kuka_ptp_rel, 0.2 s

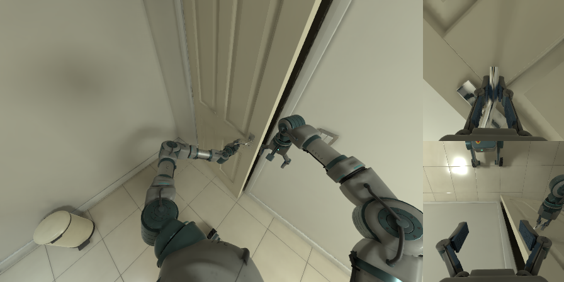R joints 115 -2 -105 64 -61 87 -118, 517 79 1180, 0 0 -100, 0 100 0, 96. L joints 68 52 -99 89 -24 -43 69, 683 332 972, 97 3 -23, 14 71 69, 14. Torso joints 439. Base. Head 40 49. Camera 55 57 1739, 50 42 -76, 65 -76 0

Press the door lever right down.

R: PTP_REL {A1 -0.05, A2 -0.09, A3 -0.01, A4 -0.25, A5 0.01, A6 0.08, A7 -0.14}
L: PTP_REL {A1 -1.73, A2 7.79, A3 -0.36, A4 7.90, A5 -7.70, A6 0.32, A7 -1.86}
L: GRIP(0.5)
